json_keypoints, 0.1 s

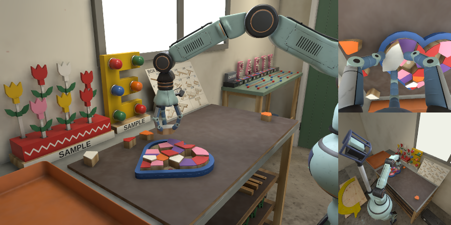R 563 293 111, -1 0 -100, -82 57 0, 44, tips 0 -31 147, 26 15 147, -26 14 146. Base. Camera -68 1036 481, 61 -73 -31, -77 -64 -2
{"arm": {"points": [564.2, 293.7, 230.8, 589.4, 274.7, 110.7, 536.8, 311.6, 111.0], "thumb": [0.0, -30.8, 146.6], "index": [25.8, 15.1, 146.8], "middle": [-26.4, 14.0, 146.3]}, "base": [0.0, 0.0, 0.000]}

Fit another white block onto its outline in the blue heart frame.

{"arm": {"points": [575.0, 314.8, 213.8, 597.2, 303.5, 93.8, 552.6, 325.8, 93.8], "thumb": [0.0, -25.0, 145.0], "index": [18.8, 10.7, 144.5], "middle": [-19.4, 11.0, 144.3]}, "base": [0.0, 0.2, 0.000]}
